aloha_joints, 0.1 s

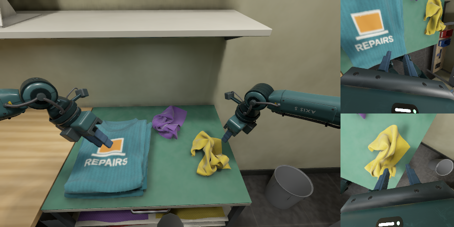R joints 85 45 -100 89 -96 62 4, 543 -223 924, 20 13 -97, 66 -75 3, 45. L joints 82 63 -87 111 -82 66 25, 440 200 1002, 9 -41 -91, -35 -86 36, 33. Torso joints 453. Base. Head 0 40. Camera 114 0 1391, 77 0 -64, 0 -100 0
[1.426, 1.099, -1.517, 1.937, -1.423, 1.150, 0.445, 0.30, 1.476, 0.793, -1.754, 1.546, -1.684, 1.090, 0.063, 0.41, 0.453, 0.000, 0.000, 0.000, 0.001, 0.698]

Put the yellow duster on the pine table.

[1.425, 1.099, -1.518, 1.936, -1.423, 1.150, 0.444, 0.30, 1.441, 0.730, -1.741, 1.407, -1.663, 1.065, 0.028, 0.41, 0.453, 0.000, 0.000, 0.000, 0.000, 0.696]
